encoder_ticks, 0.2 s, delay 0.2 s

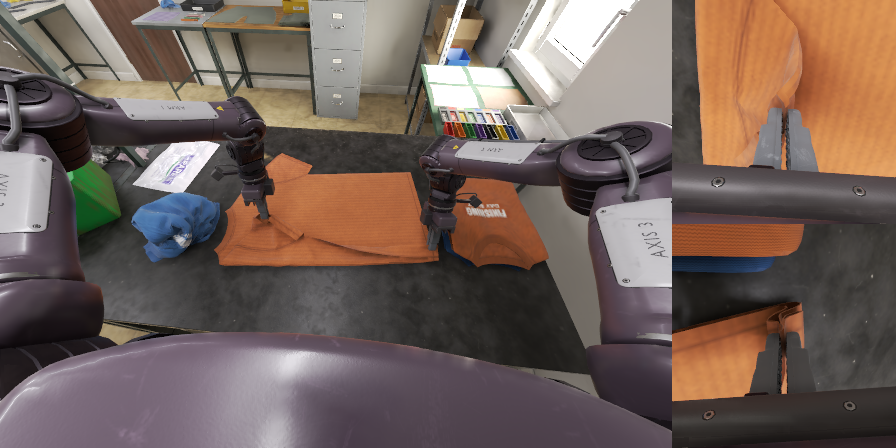R joints 94 19 -135 63 -77 39 29, 475 -246 44, -46 -5 -88, -88 -11 47, 4. L joints 104 35 -128 79 -71 27 50, 504 263 93, -23 -3 -97, 96 14 -23, 4. Torso joints 783. Base. Head 6 56. Camera 128 8 641, 55 6 -83, 10 -99 0
3120,2266,517,2761,1168,2489,2380,4,3230,2443,589,2952,1239,2351,2615,4,783,0,0,2048,2114,2687

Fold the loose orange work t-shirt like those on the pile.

3079,2173,441,2620,1137,2597,2296,0,3150,2340,558,2754,1254,2424,2540,0,782,0,0,2048,2114,2687
